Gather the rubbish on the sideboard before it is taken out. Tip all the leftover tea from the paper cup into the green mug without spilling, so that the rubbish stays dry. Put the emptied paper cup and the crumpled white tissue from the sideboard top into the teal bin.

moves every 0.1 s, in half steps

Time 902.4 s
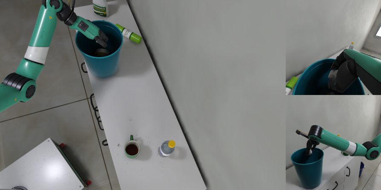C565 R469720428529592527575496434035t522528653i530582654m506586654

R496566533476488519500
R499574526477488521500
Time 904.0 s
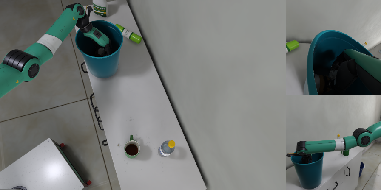C565 R468754433496600500588503452035t522528653i530582654m506586654

R500496500t500498500i500502500m500502500
R500488500498500501500t500498500i500502500m500502500
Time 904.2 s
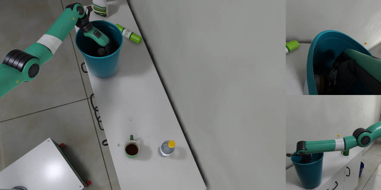C565 R468753433496600500588503452037t522527653i530583654m506587654

R500476500t500497500i500503500m500503500
R500456500496500500500t500495500i500507500m500505500
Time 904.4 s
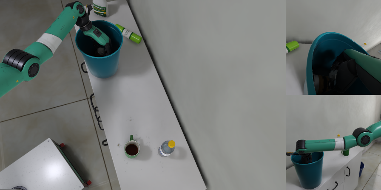C565 R468752433496600499588503452039t522526653i530584654m506588654

R499436498492502502500t500490500i500514500m500511500
R497414499490500503500t500486500i500517500m500515500
